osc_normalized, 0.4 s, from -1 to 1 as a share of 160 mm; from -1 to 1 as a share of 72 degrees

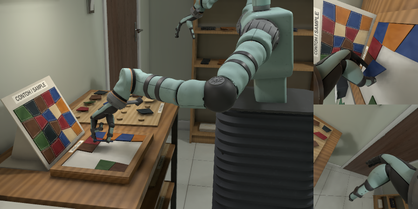R 360 -376 275, 0 0 -100, 91 -42 0, 81, tips 13 -10 103, 18 89 104, 3 90 105. L 516 439 54, -4 40 -92, -99 10 9, 19, tips 12 -15 104, 13 -58 106, 6 -36 55. Base. Camera 146 1393 486, 19 -93 -30, -98 -20 0

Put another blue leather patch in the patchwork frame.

[0.000, 0.000, 0.000, 0.000, 0.000, 0.000, -1.00, 0.000, 0.000, 0.000, 0.000, 0.000, 0.000, 0.000, 0.000, 0.000, -0.003, 0.030, -0.042, 0.000, 0.001, 0.007, 0.88, 0.000, 0.000, 0.000, 0.000, 0.000, 0.000, 0.000, 0.000, 0.000, 0.000, 0.000, 0.000]
